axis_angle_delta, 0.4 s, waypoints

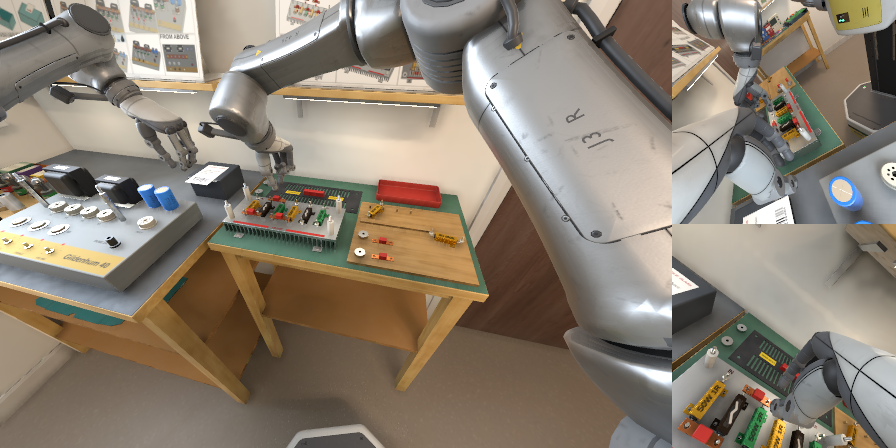R 671 105 115, -1 0 -100, 95 -31 -1, 8, tips 16 33 134, 17 68 135, 7 47 80, -11 43 72. L 693 345 169, 0 0 -100, 22 97 0, 20, tips 16 -33 134, 25 -68 135, 7 -68 136, -11 -43 71. Base. Head -5 41. Camera 141 -4 420, 75 -6 -65, -8 -100 0

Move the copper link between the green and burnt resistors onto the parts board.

right position: 1.1 1.2 -4.2; rotation: 0.47 -0.88 0.06 0.9; gripper: 0.7; thumb: 0.0 0.1 0.0; index: 0.0 0.0 0.0; middle: 0.0 0.0 0.0; ring: 0.0 0.0 0.0
left position: 0.0 -0.1 0.0; rotation: -0.51 0.86 0.08 0.1; gripper: 2.0; thumb: 0.0 0.0 0.0; ring: 0.0 0.0 -0.1
base: 0.0 0.0 0.0
